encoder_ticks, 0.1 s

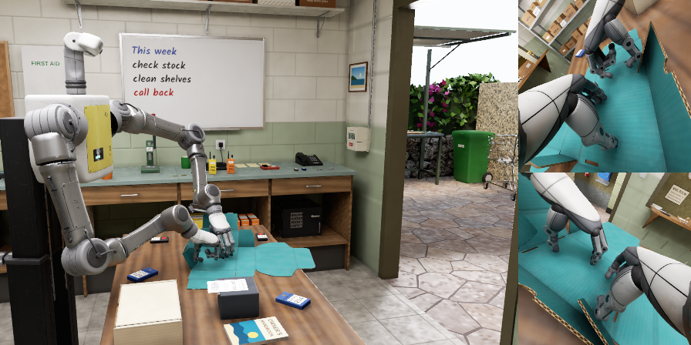R joints 12 11 -59 102 -9 -64 60, 470 76 20, -1 24 -97, 97 23 5, 24, tips 15 23 122, 17 78 124, 7 47 80, -11 44 71. L joints 56 58 -110 104 -10 -14 74, 499 180 18, 6 2 -100, -50 87 -1, 80, tips 11 -3 134, 25 -99 135, 7 -99 135, -11 -100 132. Torso joints 866. Base. Camera 689 -1428 619, -2 98 -17, 100 2 0
2188,2172,1372,3210,1946,1316,2729,24,15,23,122,17,78,124,7,47,80,-11,44,71,2683,2712,794,3233,1938,1886,2886,80,11,-3,134,25,-99,135,7,-99,135,-11,-100,132,866,0,0,2048

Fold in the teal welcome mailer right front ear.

2221,2236,1367,3280,2032,1323,2674,25,15,22,122,17,79,124,7,47,80,-11,43,71,2668,2699,801,3211,1933,1890,2883,65,13,-13,135,26,-106,134,7,-99,135,-11,-100,132,865,0,0,2048
